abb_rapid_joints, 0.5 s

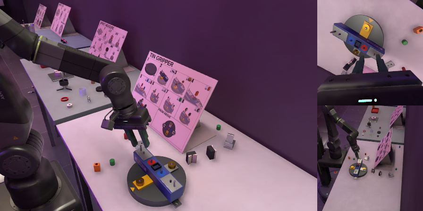R joints 22 7 110 -4 48 130, 368 -205 131, 23 -15 -96, -49 84 -24, 33. Torso joints 385. Base. Camera 59 -695 613, 53 68 -51, 79 -61 0
MoveAbsJ [21.6,6.7,109.9,-4.3,48.0,130.0], vmax, fine, tool0;
g_MoveTo 33.3;
Set_torso [384.9];
Set_base [0.0,0.0,0.0];

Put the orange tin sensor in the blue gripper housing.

MoveAbsJ [14.8,-5.5,121.0,-4.9,51.4,122.2], vmax, fine, tool0;
Set_base [0.0,0.1,0.0];
